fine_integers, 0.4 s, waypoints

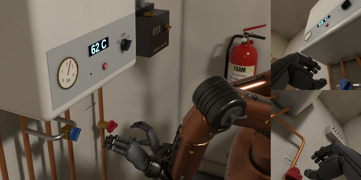R 550 103 811, 100 0 0, 0 -29 96, 26, tips 13 20 105, 18 59 105, 3 59 105, -10 59 102. L 420 455 1000, 100 1 1, 1 -56 -83, 22, tips 13 -22 104, 18 -57 105, 3 -57 105, -10 -58 102. Camera -85 1220 1583, 44 -79 -42, -88 -48 -1
54993,10253,81087,14225,10599,14188,2631,1291,2009,10470,1769,5892,10531,341,5908,10493,-1045,5917,10237,41993,45462,99998,-16280,8577,-16303,2240,1251,-2202,10429,1770,-5673,10517,340,-5731,10522,-1050,-5789,10231

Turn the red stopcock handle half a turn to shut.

55013,10249,81037,14227,10600,14187,2648,1286,2055,10426,1764,5872,10533,340,5969,10520,-1048,5913,10240,53751,44828,99449,-17624,7162,-17642,2244,1261,-2171,10435,1768,-5661,10488,341,-5748,10528,-1052,-5783,10235
